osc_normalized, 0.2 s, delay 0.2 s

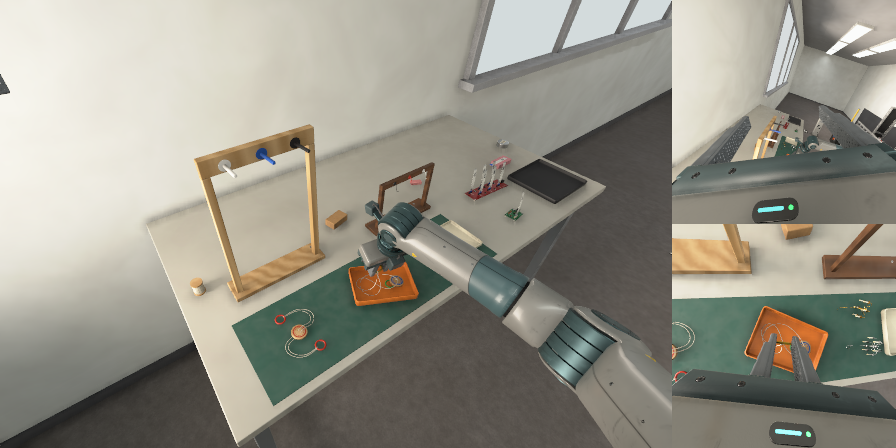R 720 63 83, 35 15 -93, 59 -80 9, 27. L 411 489 635, 85 -51 -7, -44 -79 43, 128. Camera 136 24 757, 72 19 -67, 25 -97 0

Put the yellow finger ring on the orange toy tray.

[0.005, 0.028, -0.081, 0.000, 0.000, 0.000, 0.67, 0.001, 0.002, -0.001, 0.000, 0.000, 0.000, -1.00]
